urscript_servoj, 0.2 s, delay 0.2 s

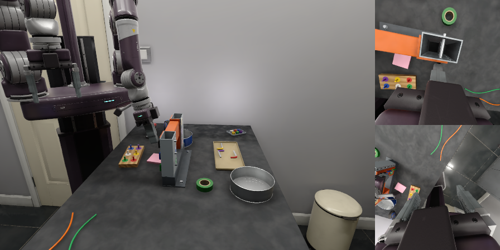R joints -16 -4 14 120 0 50 16, 331 -113 369, 0 0 -100, 0 -100 0, 94. L joints -16 13 43 111 -61 15 125, 368 153 177, 16 19 -97, 76 -65 0, 0. Torso joints 810. Base. Camera 1036 -152 501, -78 53 -35, 56 83 -1
servoj([-0.2773, -0.0624, 0.2456, 2.0898, 0.0001, 0.8696, 0.2772]) # right
rq_move(0) # right
servoj([-0.2736, 0.2221, 0.7500, 1.9335, -1.0665, 0.2570, 2.1826]) # left
rq_move(255) # left
set_torso([0.810])
set_base([0.000, 0.000, 0.0000])

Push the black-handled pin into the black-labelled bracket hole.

servoj([-0.2919, 0.2077, 0.7636, 1.9309, -1.0676, 0.2658, 2.2014]) # left
rq_move(254) # left
set_base([0.000, 0.000, 0.0002])
